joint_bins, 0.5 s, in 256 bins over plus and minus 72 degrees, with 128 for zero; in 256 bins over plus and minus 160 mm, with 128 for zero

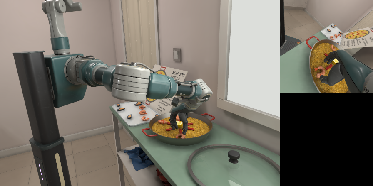R joints 86 112 -103 101 127 -69 -90, 276 -466 69, 0 1 -100, 41 91 1, 46, tips 15 16 125, 24 77 126, 6 78 126, -10 41 59, -21 41 54. Torso joints 704. Base. Camera -450 -848 475, 75 61 -27, 61 -79 -7

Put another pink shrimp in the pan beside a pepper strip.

127 105 134 138 124 127 136 125 128 128 128 128 128 128 128 127 128 128 128 129 128 127 131 128 128 128 128
